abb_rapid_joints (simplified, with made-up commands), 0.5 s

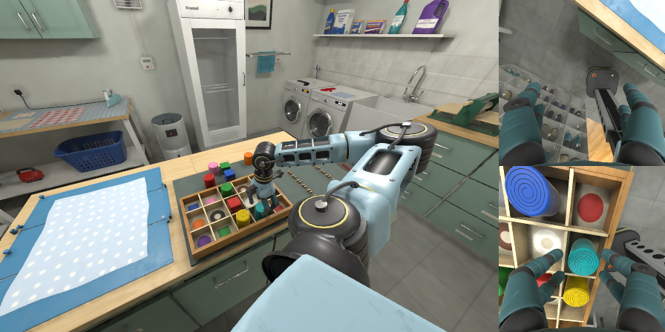R joints 68 115 -84 133 -93 73 39, 274 -431 88, 0 0 -100, -94 35 0, 52, tips 19 -34 131, 19 34 131, -19 34 131, -19 -34 131. L joints 134 67 -103 112 -63 109 -43, 383 285 339, 0 0 -100, 0 -100 0, 112, tips 19 66 131, 19 -66 131, -19 -66 131, -19 66 131. Torso joints 733. Base. Head -57 38. Camera 98 -73 585, 42 -66 -62, -84 -54 0
T_ROB_R: MoveAbsJ [67.5,115.0,-83.8,132.7,-92.8,73.0,38.8], v10, fine, tool0;
T_ROB_R: g_MoveTo 51.6;
T_ROB_R: Set_thumb [19.0,-33.9,130.7];
T_ROB_R: Set_index [18.6,33.9,130.6];
T_ROB_R: Set_middle [-18.6,34.1,130.7];
T_ROB_R: Set_ring [-18.6,-34.2,130.6];
T_ROB_L: MoveAbsJ [134.2,66.8,-103.4,111.6,-63.3,108.9,-42.6], v10, fine, tool0;
T_ROB_L: g_MoveTo 111.7;
T_ROB_L: Set_thumb [18.6,66.1,131.0];
T_ROB_L: Set_index [18.6,-66.1,131.1];
T_ROB_L: Set_middle [-18.6,-66.1,131.1];
T_ROB_L: Set_ring [-18.6,66.1,131.0];
Set_torso [732.8];
Set_base [0.0,0.0,0.0];
Set_head [-57.4,38.3];

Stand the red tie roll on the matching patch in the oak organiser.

T_ROB_R: MoveAbsJ [69.5,91.1,-71.5,109.7,-90.3,87.9,38.9], v200, fine, tool0;
T_ROB_R: g_MoveTo 51.8;
T_ROB_R: Set_thumb [19.0,-33.8,130.7];
T_ROB_R: Set_index [18.6,34.2,130.6];
T_ROB_R: Set_ring [-18.6,-33.9,130.5];
T_ROB_L: MoveAbsJ [134.2,66.7,-103.4,111.5,-63.4,108.9,-42.7], v10, fine, tool0;
Set_head [-57.3,38.3];
